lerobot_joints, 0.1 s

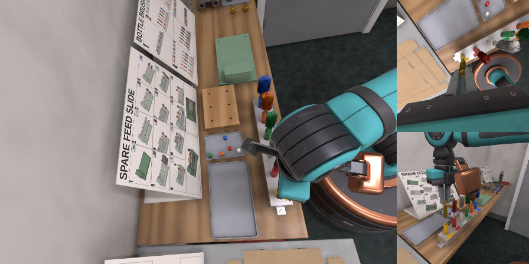R joints -6 -7 103 0 85 -144, 578 56 201, -1 -1 -100, -50 -87 1, 12. Camera 709 144 731, 3 -46 -89, -94 29 -18
{"j1.pos": -6.3, "j2.pos": -7.3, "j3.pos": 103.0, "j4.pos": -0.4, "j5.pos": 84.6, "j6.pos": -143.8, "grip.pos": 11}

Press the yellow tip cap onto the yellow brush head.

{"j1.pos": -6.3, "j2.pos": -7.3, "j3.pos": 103.1, "j4.pos": -0.4, "j5.pos": 84.6, "j6.pos": -143.8, "grip.pos": 0}
